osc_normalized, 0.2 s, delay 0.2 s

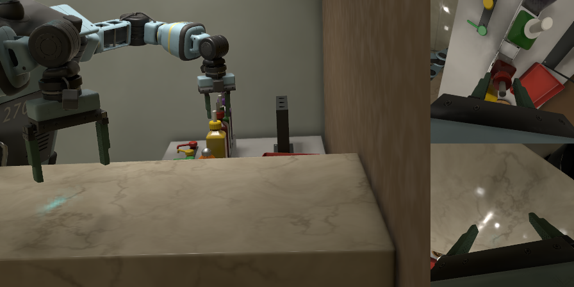R 551 -420 358, 0 1 -100, -50 -86 0, 110. L 373 544 191, 0 0 -100, 83 56 0, 48. Base. Camera 1243 -1279 705, -42 86 -29, 91 42 -7

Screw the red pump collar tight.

[0.000, 0.000, 0.000, 0.000, 0.000, 0.000, -1.00, -0.001, 0.000, 0.002, 0.000, 0.001, 0.044, 0.41, 0.000, 0.000, 0.000]
